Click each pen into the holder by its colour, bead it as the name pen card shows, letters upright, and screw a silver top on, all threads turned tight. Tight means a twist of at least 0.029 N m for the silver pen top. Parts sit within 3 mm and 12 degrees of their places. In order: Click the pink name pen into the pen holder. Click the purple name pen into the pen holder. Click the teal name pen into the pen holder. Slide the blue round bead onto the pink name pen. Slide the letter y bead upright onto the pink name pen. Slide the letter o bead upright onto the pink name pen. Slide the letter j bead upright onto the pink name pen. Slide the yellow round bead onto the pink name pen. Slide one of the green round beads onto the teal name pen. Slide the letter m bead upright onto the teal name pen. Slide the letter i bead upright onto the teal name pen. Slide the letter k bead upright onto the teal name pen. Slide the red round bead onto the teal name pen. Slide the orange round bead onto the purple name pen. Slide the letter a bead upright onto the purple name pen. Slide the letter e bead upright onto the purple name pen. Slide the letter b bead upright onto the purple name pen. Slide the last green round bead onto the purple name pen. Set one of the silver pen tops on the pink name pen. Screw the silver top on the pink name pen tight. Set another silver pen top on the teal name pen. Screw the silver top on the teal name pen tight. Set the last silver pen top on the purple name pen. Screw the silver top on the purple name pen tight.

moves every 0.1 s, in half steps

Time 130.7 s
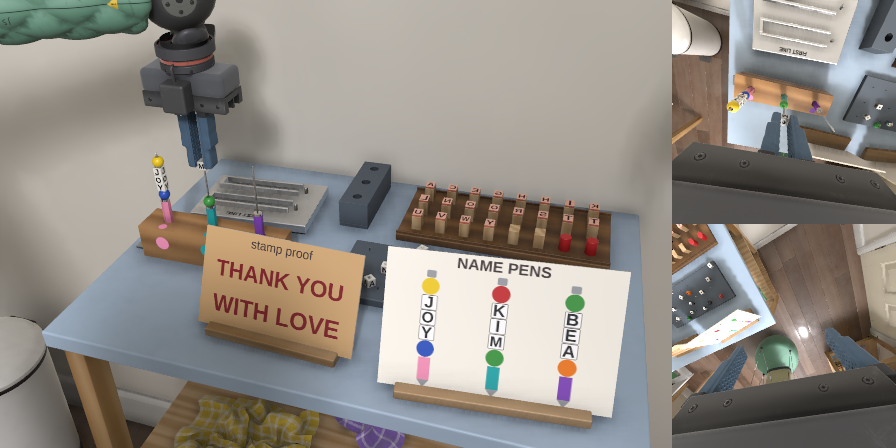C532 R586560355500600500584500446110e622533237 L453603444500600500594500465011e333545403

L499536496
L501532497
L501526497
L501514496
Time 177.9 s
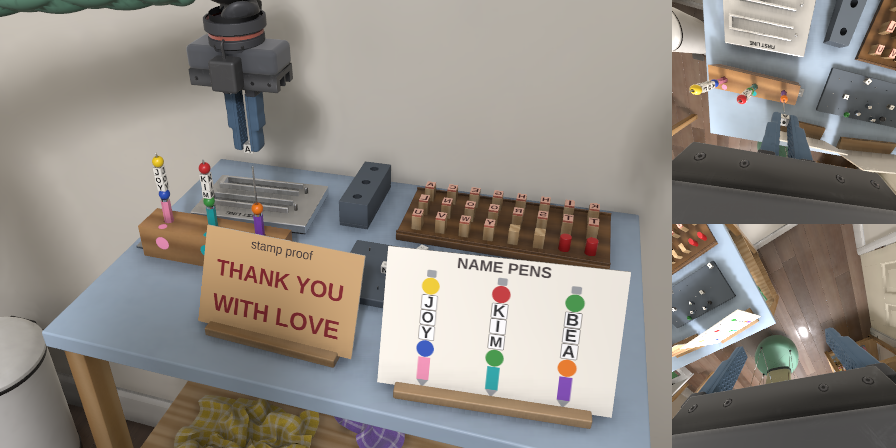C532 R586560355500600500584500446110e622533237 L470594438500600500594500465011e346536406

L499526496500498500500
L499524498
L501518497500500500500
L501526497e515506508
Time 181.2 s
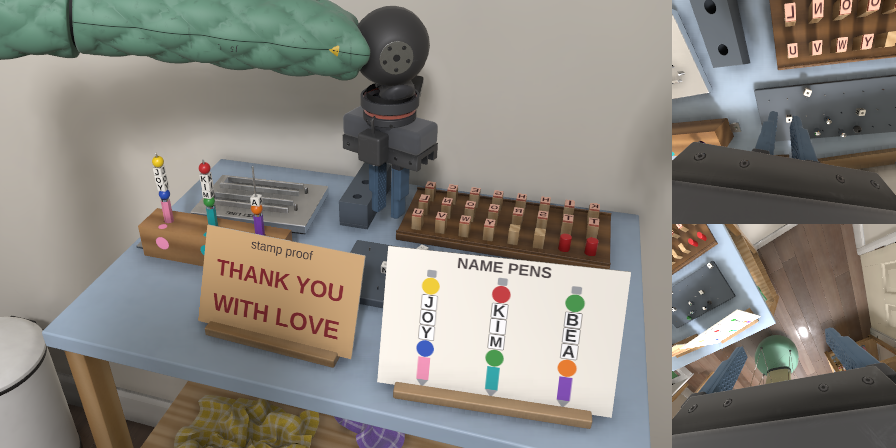C532 R587560355500600500584500446110e622533237 L515620437499600499576500435019e391542417

L558552495501514497500e575536509
L531538498501508497500
L510518499
L500504500
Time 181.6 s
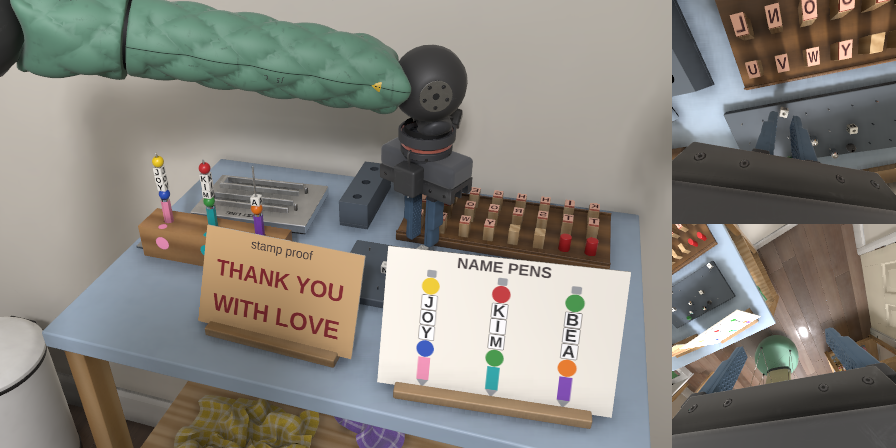C532 R587560355500600500584500446110e622532237 L524630436500600500571500430019e401547418

hold
hold
hold
hold
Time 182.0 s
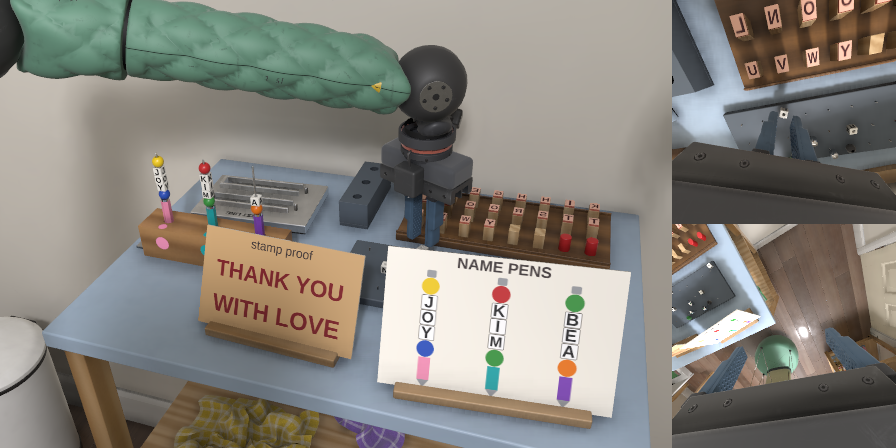C532 R587560355500600500584500446110e622533237 L524629436500600500571500430019e401547418

hold
L496496501
hold
hold
hold
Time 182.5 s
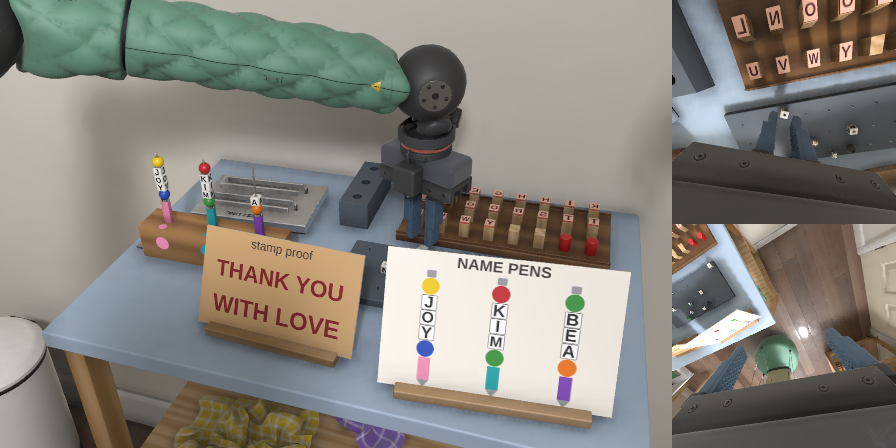C532 R587560355500600500584500446110e622533237 L524629437500600500571500430019e401547418

L497508499
L497518499
L498520501
L498518501
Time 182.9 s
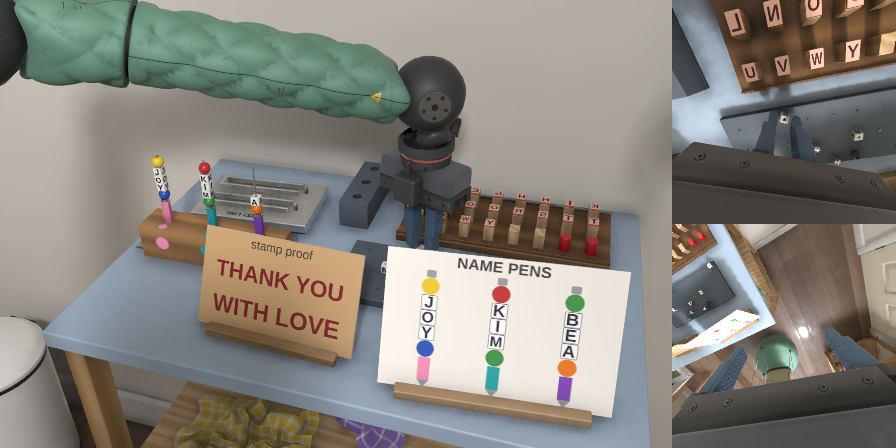C532 R587560355500600500584500446110e622533237 L524633437500600500571500430019e401549419

L497510499
hold
L497498499
L497498499500502500481
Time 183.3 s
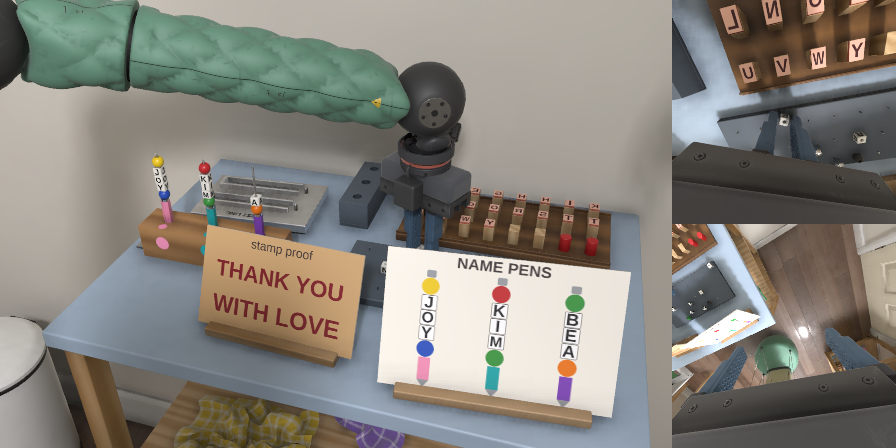C532 R587560355500600500584500446110e622533237 L524634437500600500571500430019e401550419

hold
hold
hold
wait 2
L497488499
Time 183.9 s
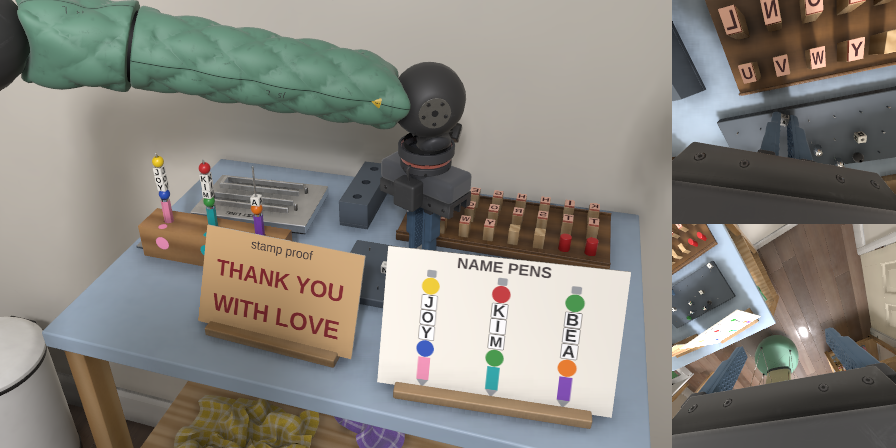C532 R587560355500600500584500446110e622533237 L524635437500600500571500429011e401550419

L496474499500498500500
L481456500500496500500
L460438501500492500500e475478496
L439430502500486500500e456472494
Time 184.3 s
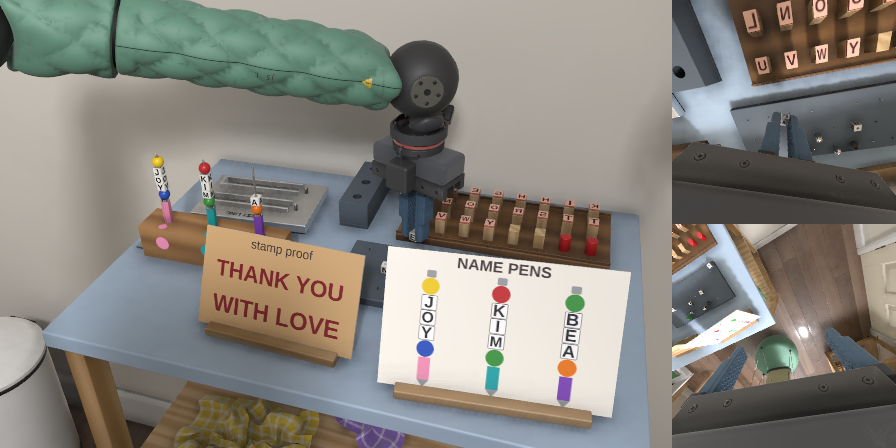C532 R587560355500600500584500446110e622533237 L520626437500600500573500432011e396545418

L427434502500484500500e443478494
L421438503500484500500e434482493
L418440502498482501500e434484491
L420442502498482501500e437486490
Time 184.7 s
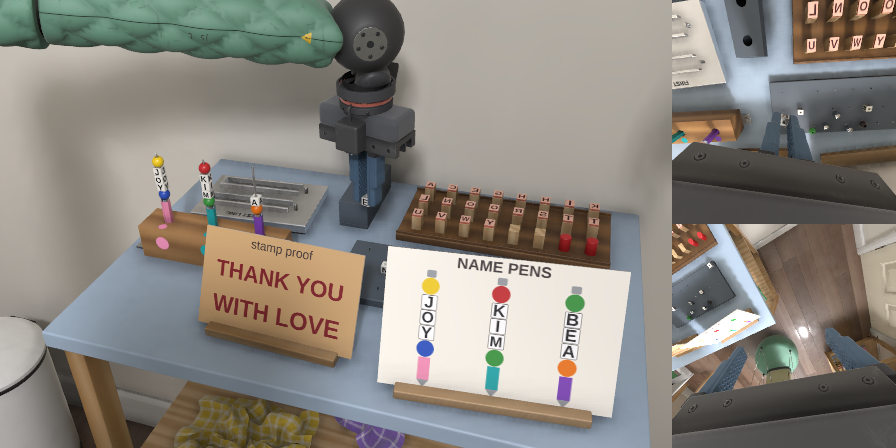C532 R586560355500600500584500446110e622533237 L506614437500600501580500440011e379539415

L420440502498482501500e434488486
L420440502500482500500e438490485
L418440502500482500500e437490483
L420446502500482500500
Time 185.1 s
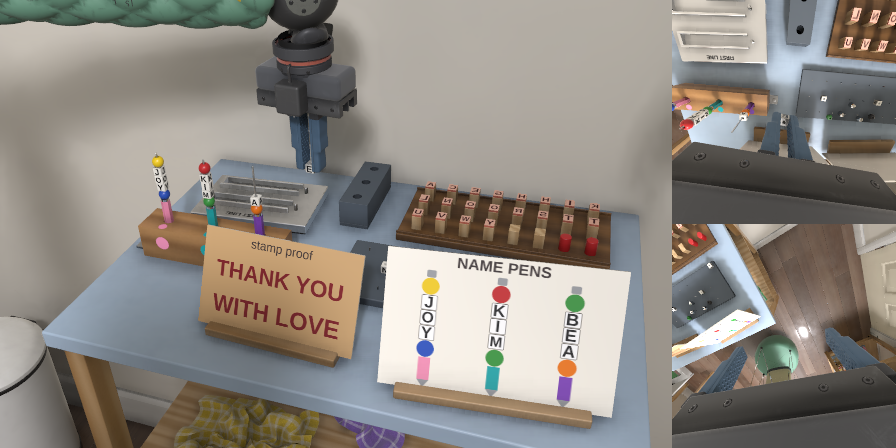C532 R587560355500600500584500446110e622533237 L488601437501600500588500452011e362535411

L418454502499482503500
L429468501498484501500
L448488501500488500500
L468500500
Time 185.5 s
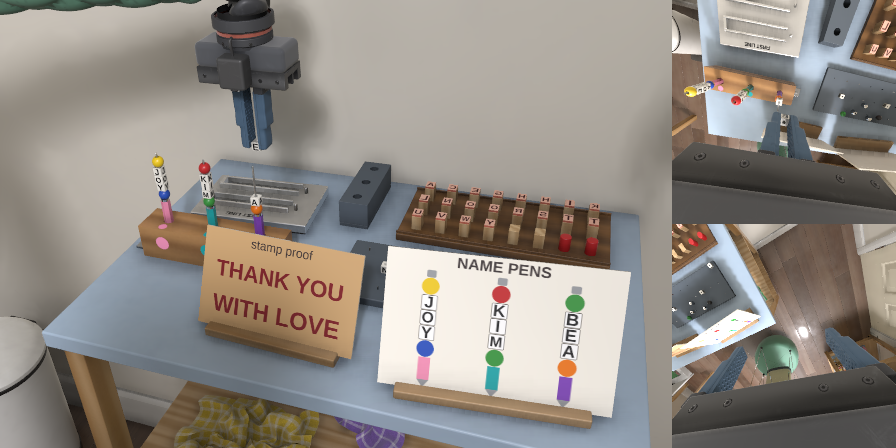C532 R586560355500600500584500446110e622533237 L471593438501600500593499464011e348536406

L489500498501498502500
hold
hold
L499498498
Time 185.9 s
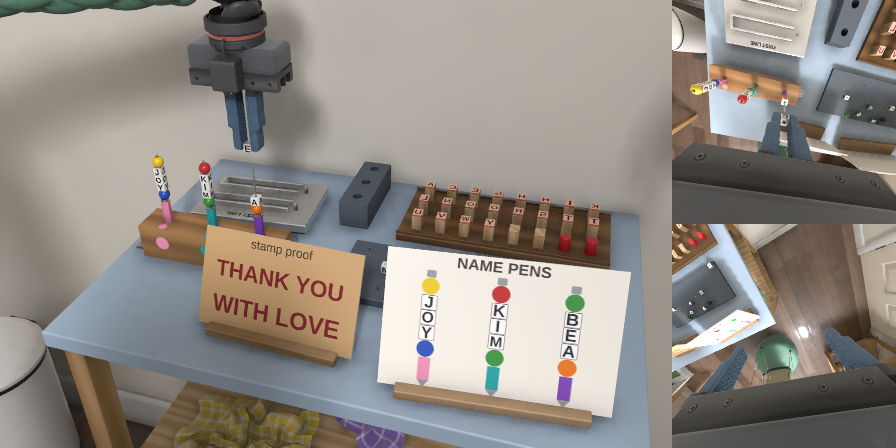C532 R586560355500600500584500446110e622533237 L469594438500600500594500465011e346537406

hold
hold
hold
L501498496
hold
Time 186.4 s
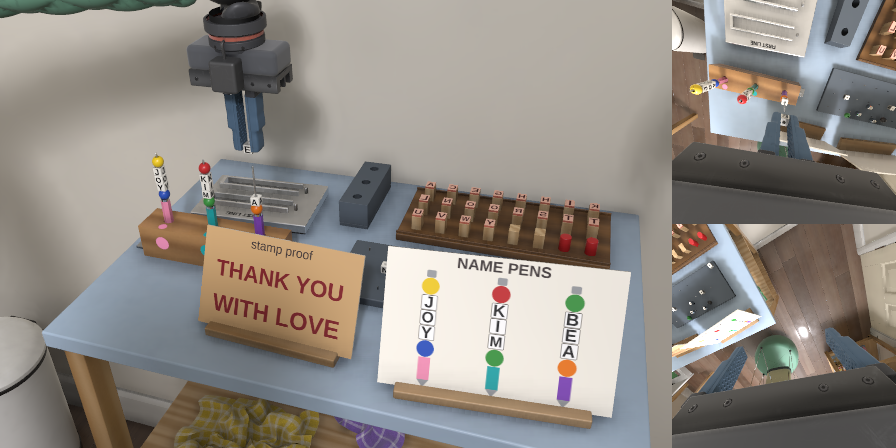C532 R586560355500600500584500446110e622533237 L469594438500600500594500465011e346537406

hold
L499496498
L499498498
L499510498e515500506
L499524498e511506507
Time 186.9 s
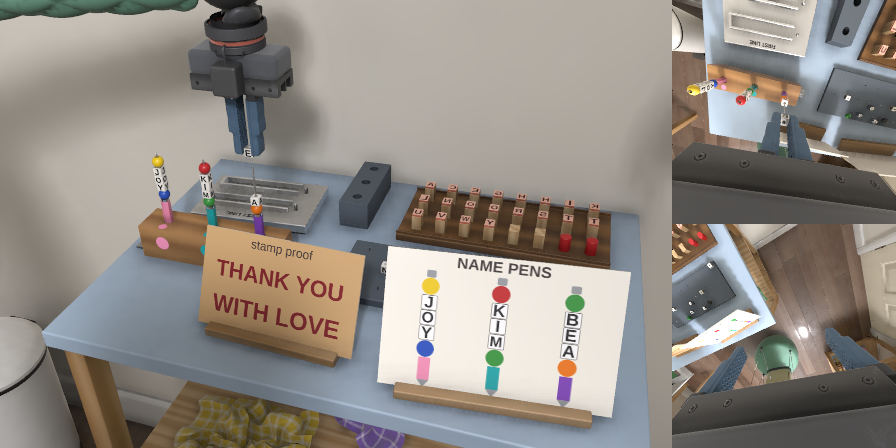C532 R586560355500600500584500446110e622533237 L469596438500600500594500465011e347537406

L501522497e511510509
L499518498e513510508
L499526498e511512509
L499536496e514516510
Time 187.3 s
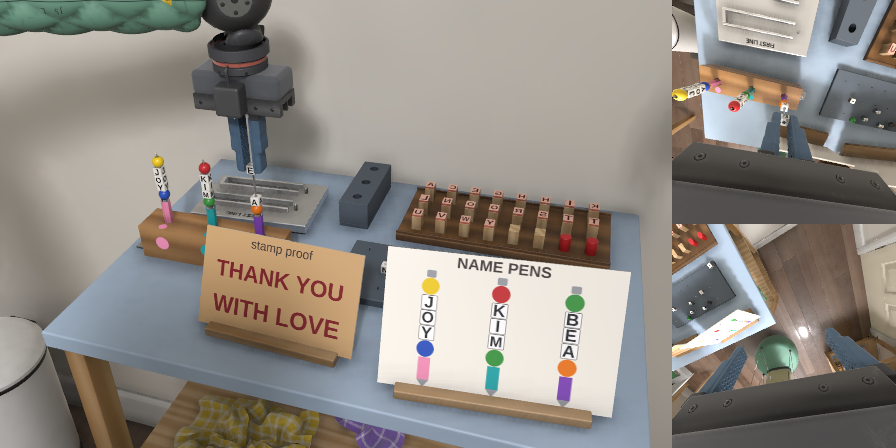C532 R586560355500600500584500446110e622533237 L470602438500600500594500465011e347539407

L499536496e514516510
L499534498e514516510
L499522498
L499512498
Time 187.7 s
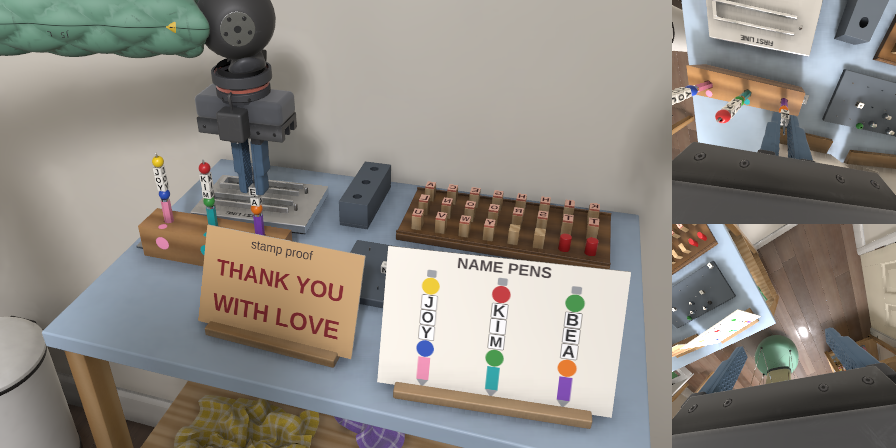C532 R586560355500600500584500446110e622533237 L470609438500600500594500465011e347541408

hold
L499498498
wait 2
L499496498500500500510
L499496498500500500508
hold
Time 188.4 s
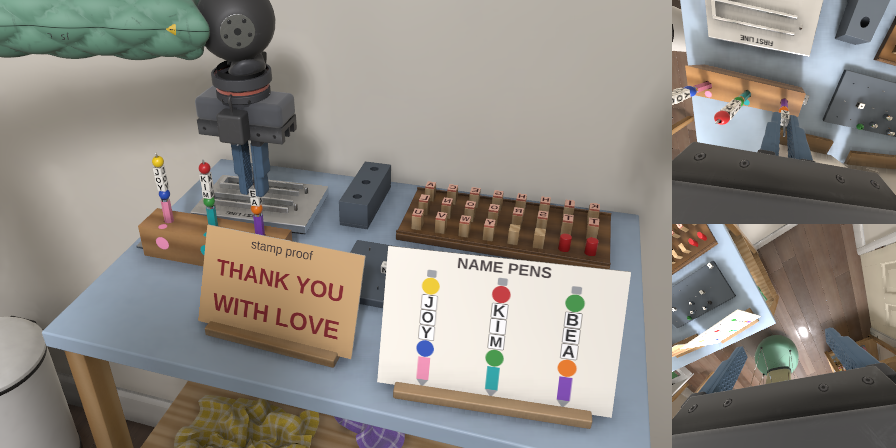C532 R586560355500600500584500446110e622533237 L470609438500600500594500465013e347542408

hold
hold
hold
L499488498
L499472498
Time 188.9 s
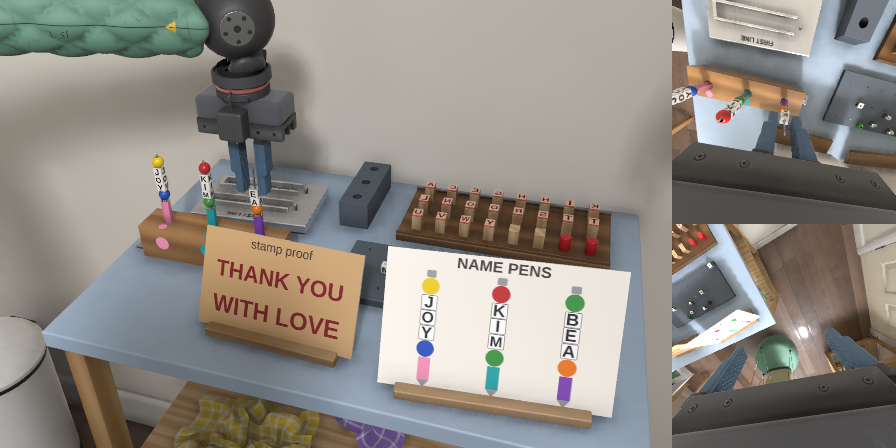C532 R586560355500600500584500446110e622533237 L470608438500600500594500465019e347541408

L503448497
L511422494e523472499
L533426491500498500500e546464504
L566454484500496500500e577468514
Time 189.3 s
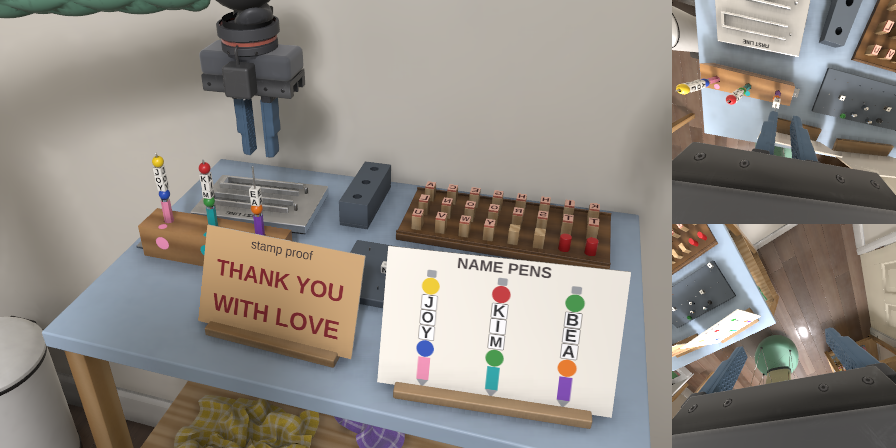C532 R586560355500600500584500446110e622533237 L475594437500600500594500466019e350536407

L588492481500494500500e592482522
L599518479500494500500e603492524
L595530481500496500500e603498522
L592532479500496500500e604504520
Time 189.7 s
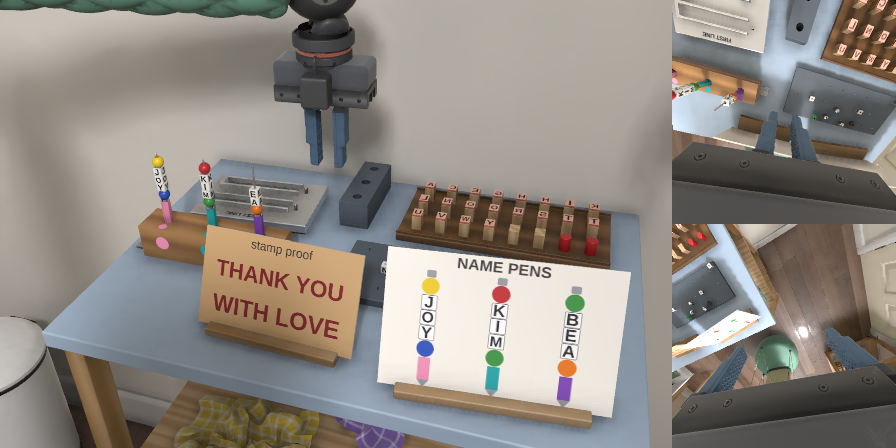C532 R587560356500600500584500446110e622533237 L496599433499600500595500470019e369532411

L590532480502494499500e603510518
L594534479501494497500e606512515
L592532479499494498500e605512511
L595534481e608516508
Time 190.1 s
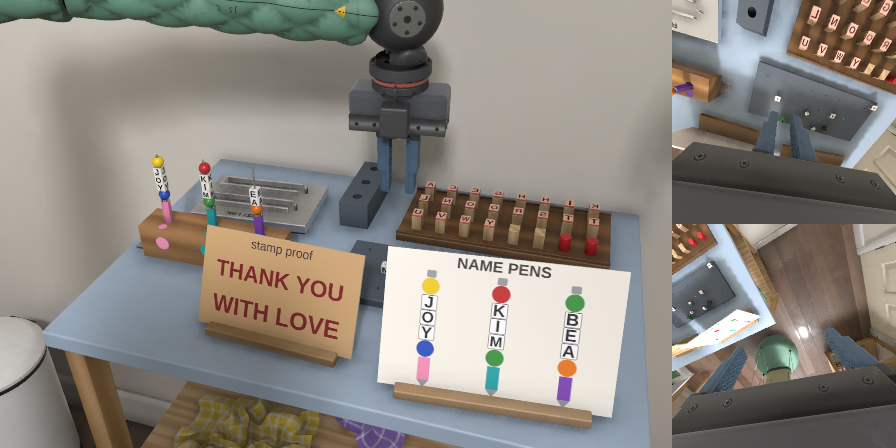C532 R587560355500600500584500446110e622533237 L517607429500600499597500474019e390532414

L591532482502496499500
L592534479502494499500
L591532482499494498500
L593532481499494498500e607530493
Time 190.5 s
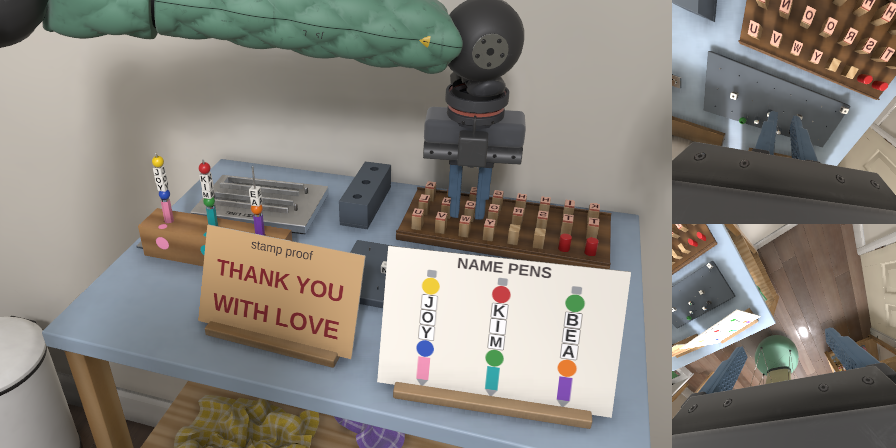C532 R587560355500600500584500446110e622533237 L539615426500600499598500478019e411536414

L591532482501494497500e607526487
L590532480502496499500
L590534480502496499500
L587538483501494497500
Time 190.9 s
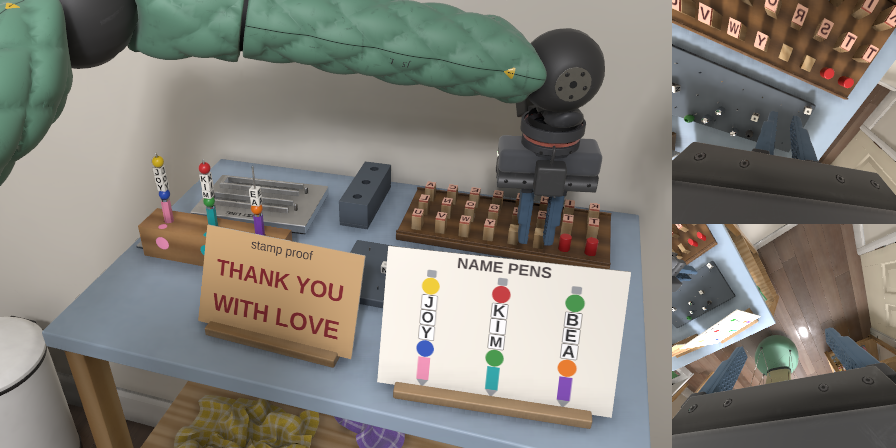C532 R587560355500600500584500446110e622533237 L557622422499600500598501482019e433541411

L566536488
L541534490500498500500
L515520495
L503508497
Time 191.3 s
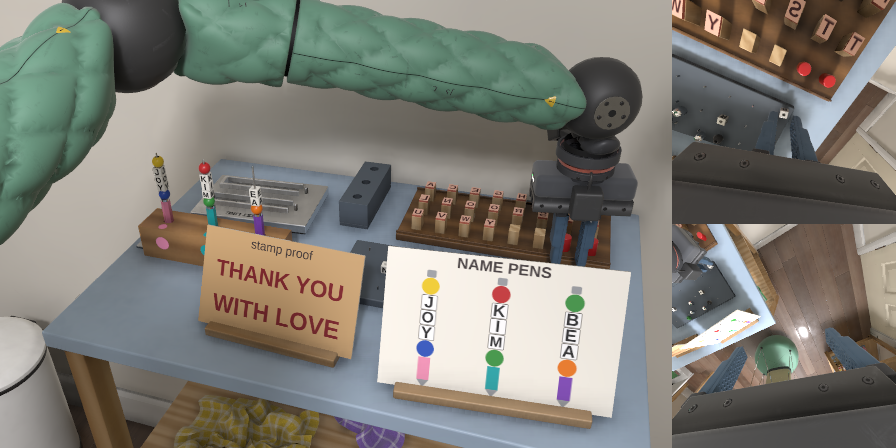C532 R587560355500600500584500446110e622532237 L568630420499600500599501484019e444546408

hold
hold
hold
hold
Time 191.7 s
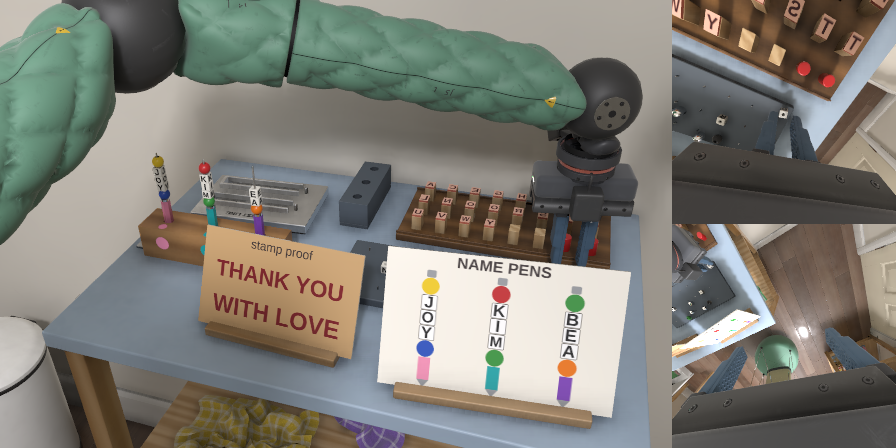C532 R587560355500600500584500446110e622533237 L568630420500600500599500484019e444546408

hold
L496496501
Le513508496
hold
hold
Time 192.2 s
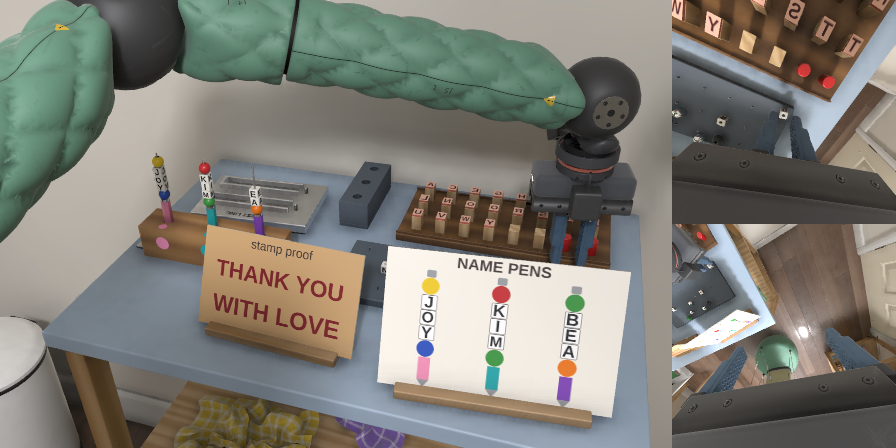C532 R587560355500600500584500446110e622533237 L568629420500600500599500484019e444545408

hold
L496508499
L496516499499502498500
L497520499
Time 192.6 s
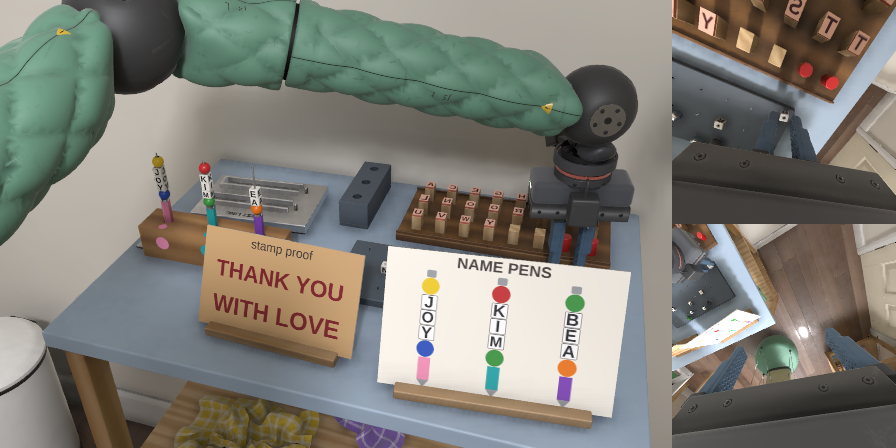C532 R587560355500600500584500446110e622533237 L567632420500600500599500483019e444547409

L497518499
L497508499
L497500499
L497496499500500500481
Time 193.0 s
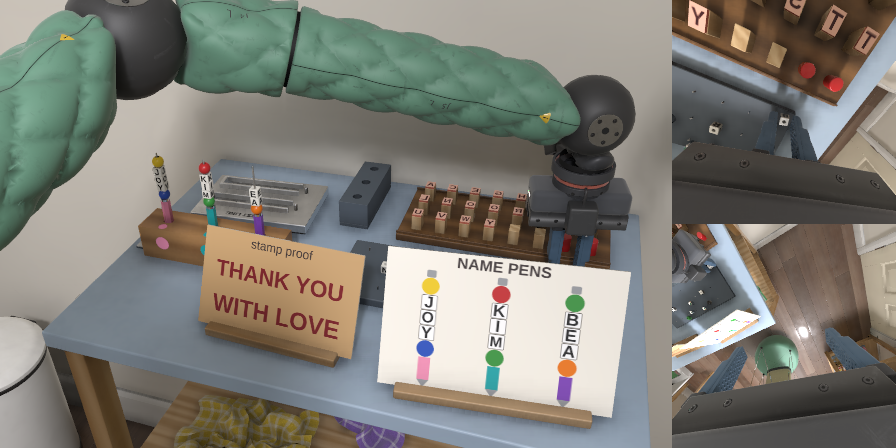C532 R587560355500600500584500446110e622533237 L568634420500600500599500483019e444548409

hold
hold
hold
L497494499
L496480499
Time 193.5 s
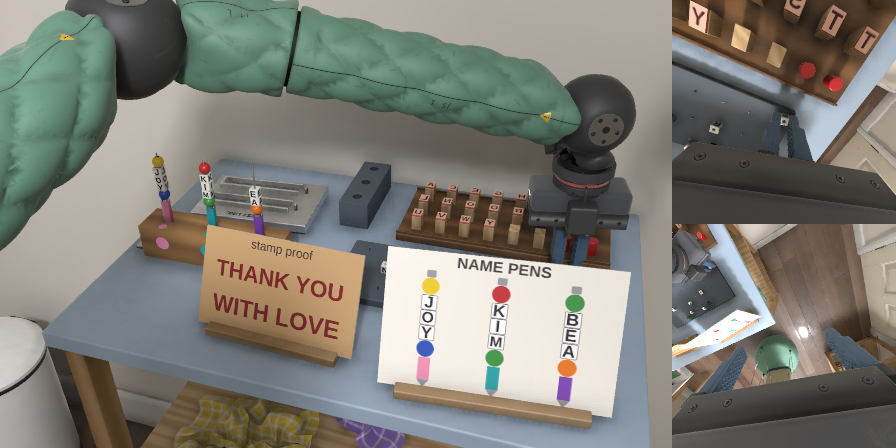C532 R587560355500600500584500446110e622533237 L568634420500600500599500483011e444548409

L488464502
L460450507500502500500
L432444512500504500500
L412448515500504500500e432476517
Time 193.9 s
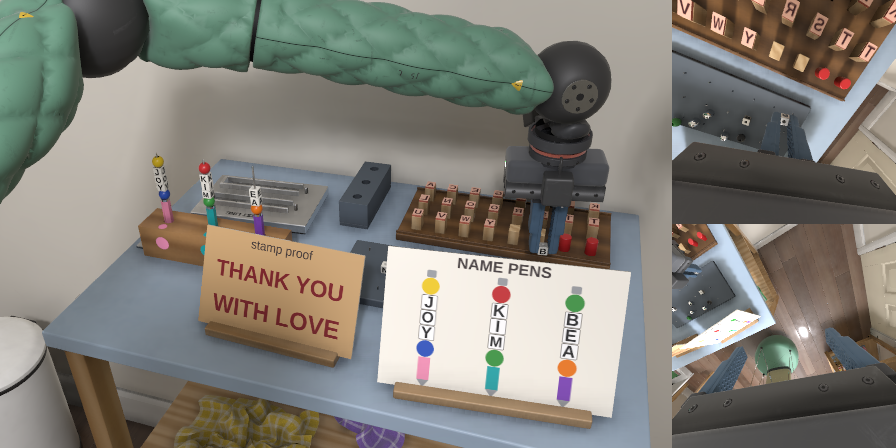C532 R587560355500600500584500446110e622532237 L557624422500600500598500481011e435543411

L405456517500504500500e423476515
L403462518500506500500
L405464517
L403460518499504503500
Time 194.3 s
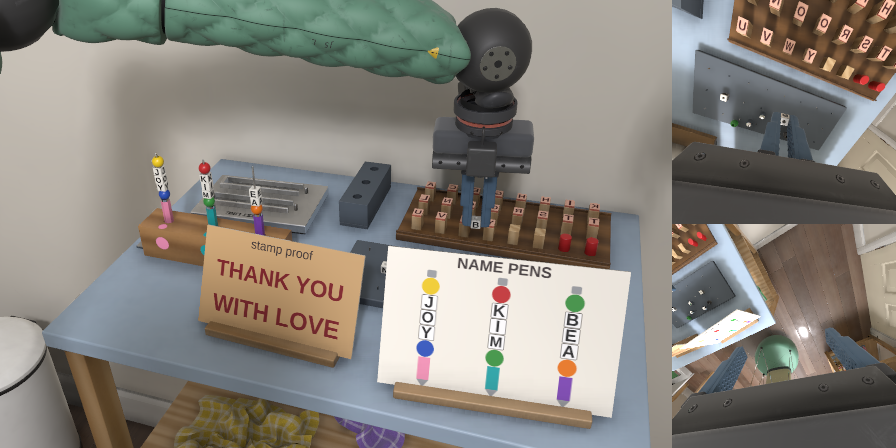C532 R587560355500600500584500446110e622533237 L536615426501600500597499478011e414537414

L402460516499506503500e422492507
L404462516500506500500e421492504
L403460518500504500500e418496502
L403462518498504501500e420500500
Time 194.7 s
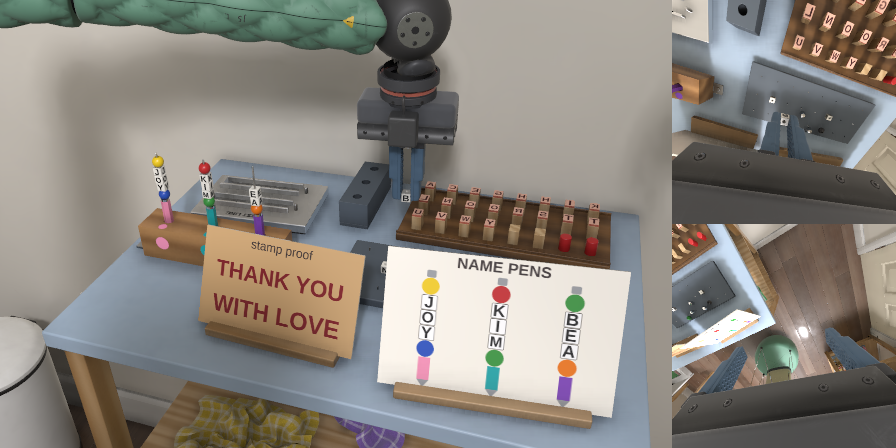C532 R587560355500600500584500446110e622533237 L515607430501600500596499474011e392533414

L405462517498506501500e423500497
L405462517501506502500e422504495
L403460518501504502500e423504492
L403462518500504500500e422506488
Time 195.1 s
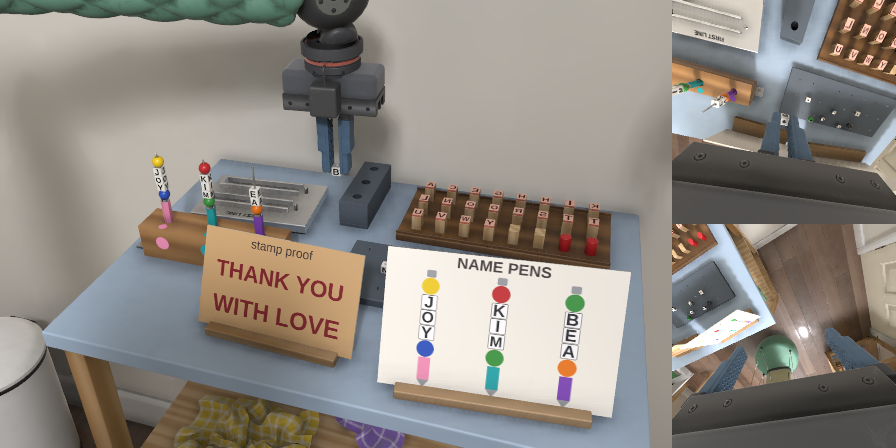C532 R587560355500600500584500446110e622533237 L494599434500600500595500470011e371532412

L404462516500506500500e424510488
L406466517e428512486
L410474516499504503500e434514486
L429486514498504501500e450516489
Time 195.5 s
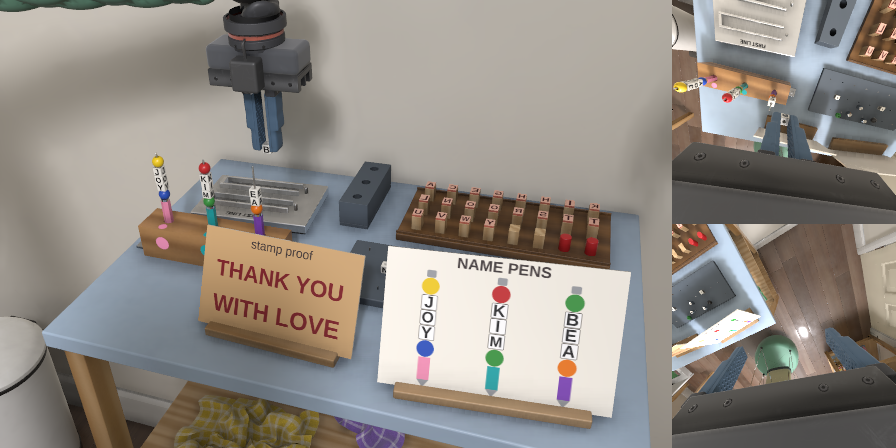C532 R586560355500600500584500446110e622533237 L473593437500600500594499466011e352534407

L456498507500504500500
L479500501
L496498499
hold
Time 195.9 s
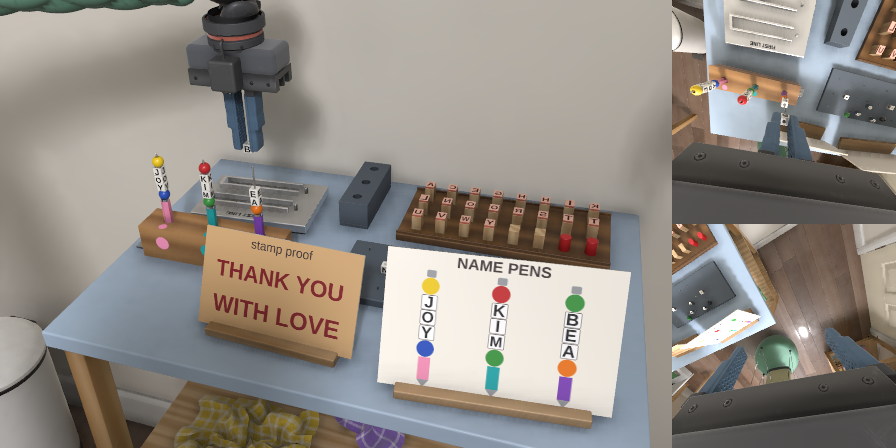C532 R586560355500600500584500446110e622533237 L469594438500600500594500465011e346536406

hold
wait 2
L501496496
hold
L501496496
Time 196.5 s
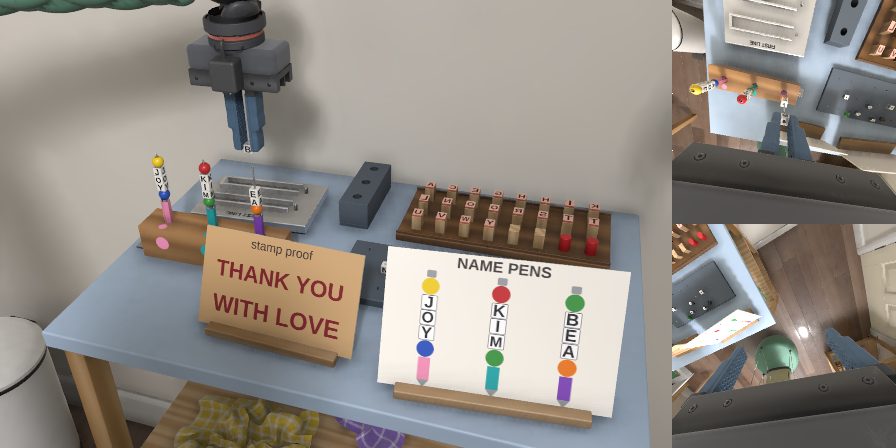C532 R586560355500600500584500446110e622533237 L470594438500600500594500465011e346536406

hold
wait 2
L499512498
L499526498
L499524498
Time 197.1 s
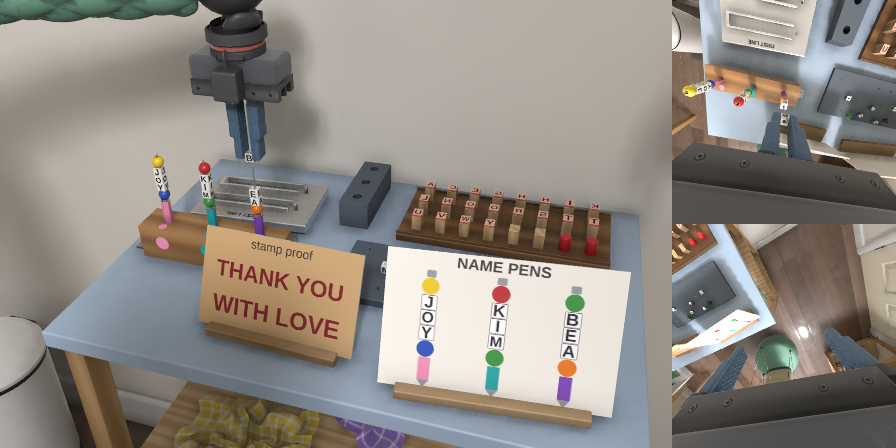C532 R586560355500600500584500446110e622533237 L470597438500600500594500465011e346537406

L499518498
L499520496
L499526496
L499524498
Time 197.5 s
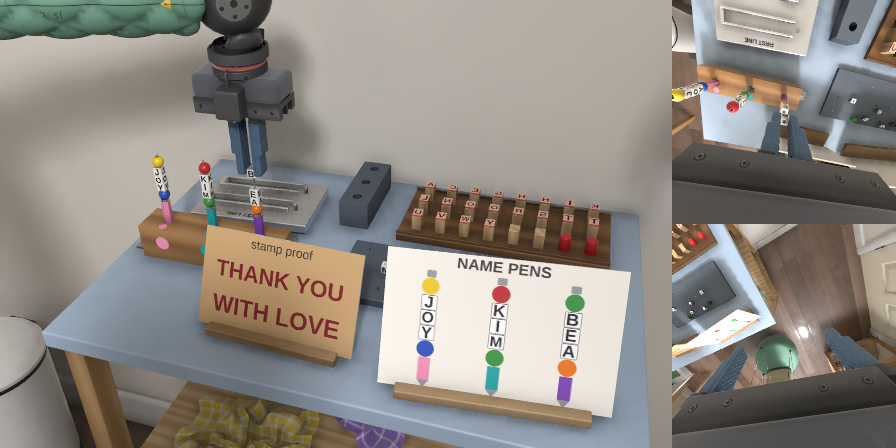C532 R586560355500600500584500446110e622533237 L470603438500600500594500465011e346540407

L499522498e515504508
L499516498
L499508498
hold
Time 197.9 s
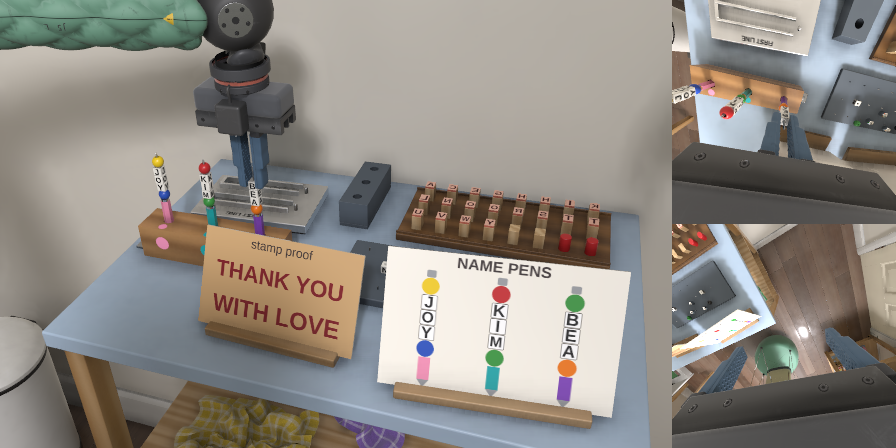C532 R586560355500600500584500446110e622533237 L470607438500600500594500465011e346540407

hold
hold
L499496498500500500511
hold
hold
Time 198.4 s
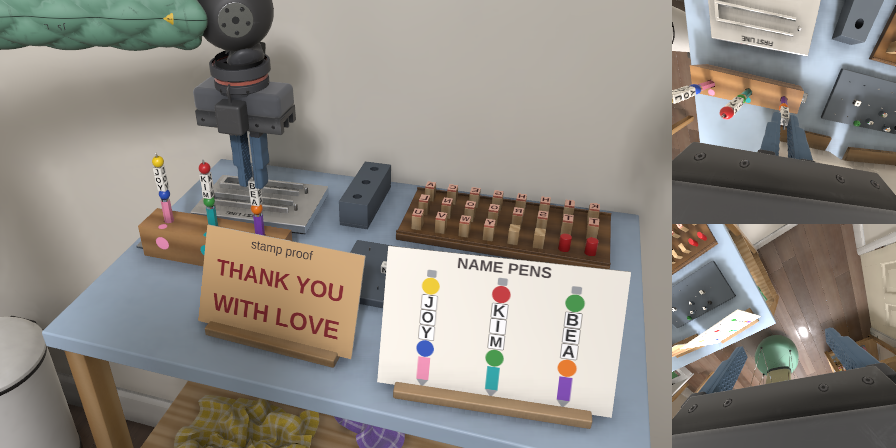C532 R586560355500600500584500446110e622533237 L470606438500600500594500465013e346540407

hold
L499494498
L501482497
L503466495
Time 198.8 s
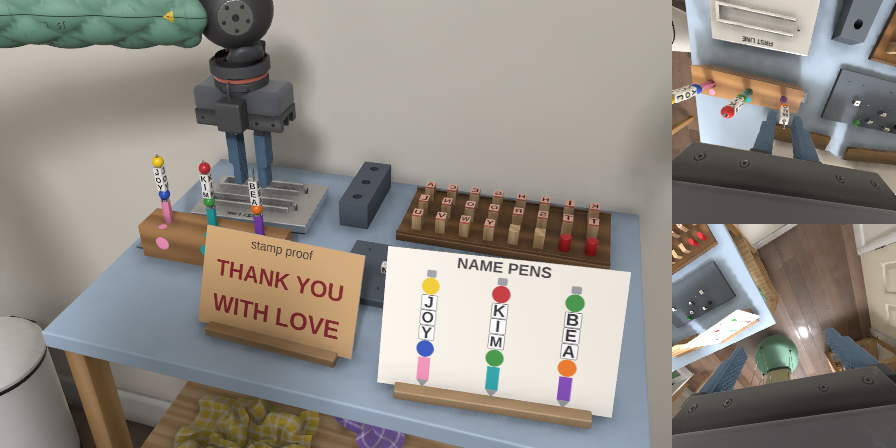C532 R586560355500600500584500446110e622533237 L470605438500600500594500465022e347540407

L516448486500508500500
L533444478500516500500
L553476469501526502500e560482514
L565516461501532502500e570492519
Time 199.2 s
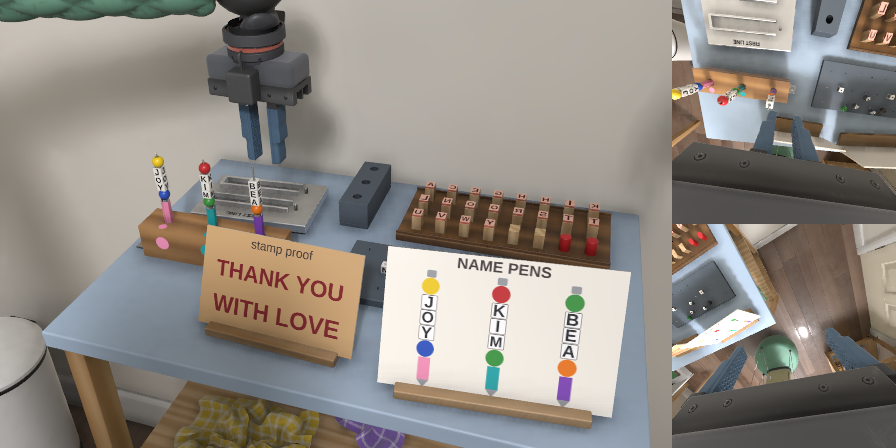C532 R586560355500600500584500446110e622533237 L477597434500600500589500454022e353536408

L568544458500532500500e573508524
L565556461499532498500e572516524
L563558462500532500500
L564560459500532500500
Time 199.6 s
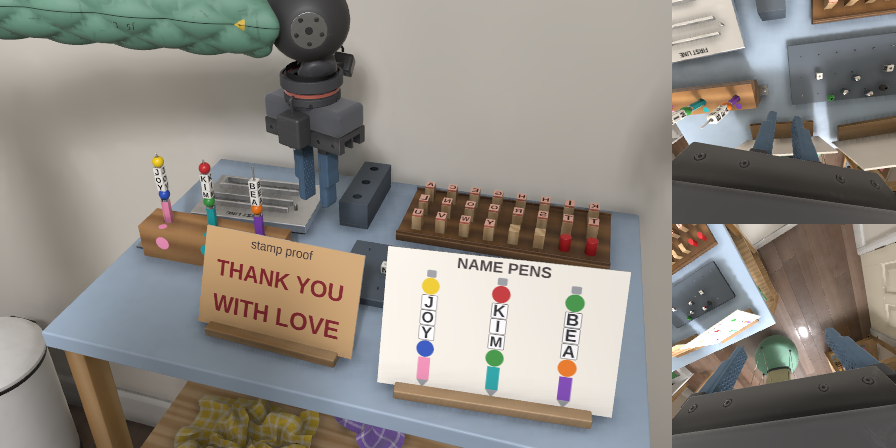C532 R586560355500600500584500446110e622533237 L492608426499600500575500434022e367537413

L564560459499532498500
L565560461501532497500e578524518
L561558462502532499500
L557556464500530500500
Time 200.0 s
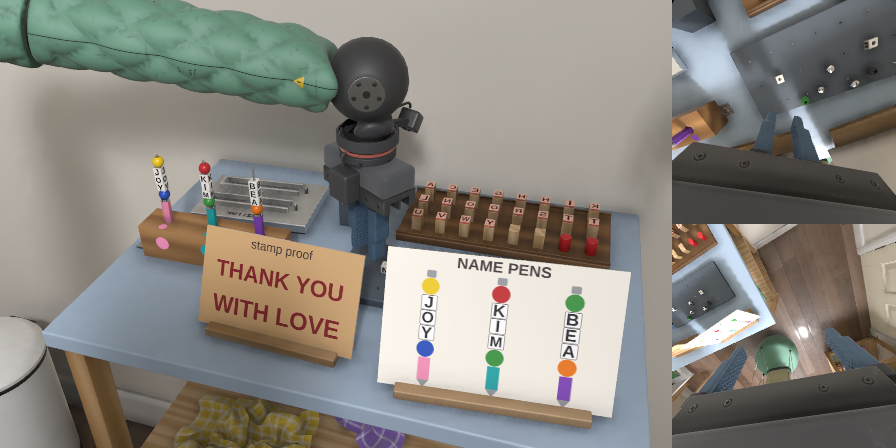C532 R587560355500600500584500446110e622533237 L507622417499600500556500417022e382542416

L542542475499520498500
L524528483499512498500
L508512491
L499502498
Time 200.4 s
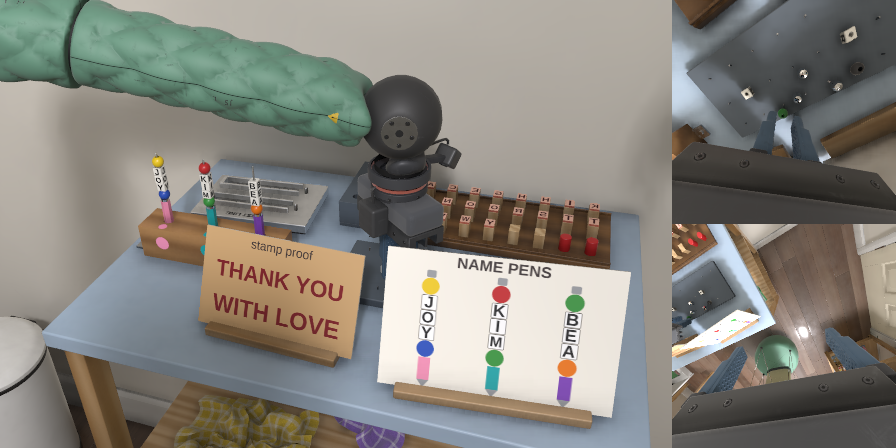C532 R587560355500600500584500446110e622533237 L513630413500600500547500412022e390546418

hold
hold
hold
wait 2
L496498501
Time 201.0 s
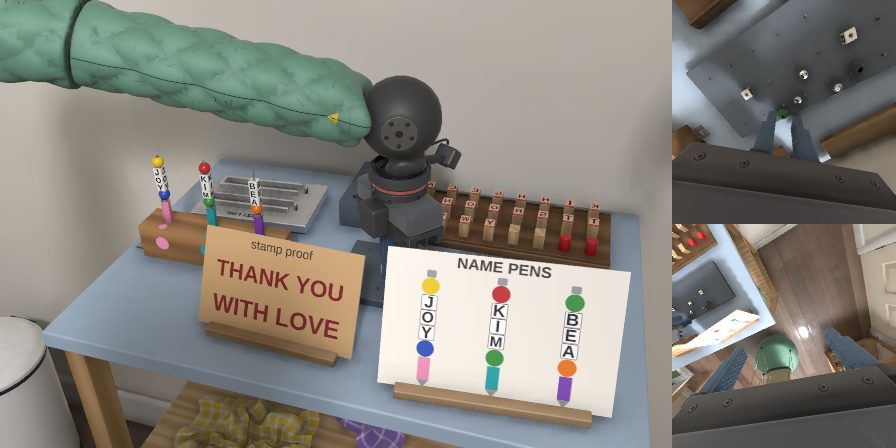C532 R587560355500600500584500446110e622533237 L513630413500600500547500412022e390546418

hold
hold
hold
L496506499
L496516499500502500500
